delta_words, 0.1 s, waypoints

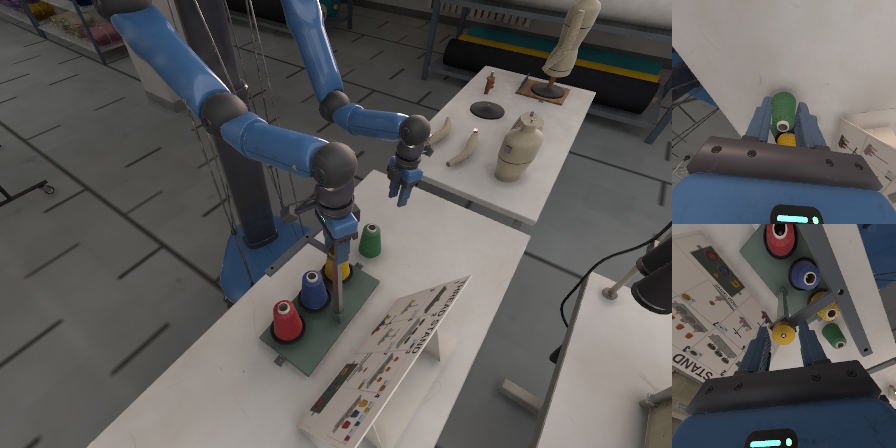R -6 574 456, 0 100 1, -43 -1 90, 40. L 174 701 749, -8 100 -4, 47 0 -88, 34. Base. Camera 884, -1 74 68, 100 1 0

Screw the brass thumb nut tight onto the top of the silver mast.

R right 0 ccw 18 close 40 L up 1 cw 1 B499500500
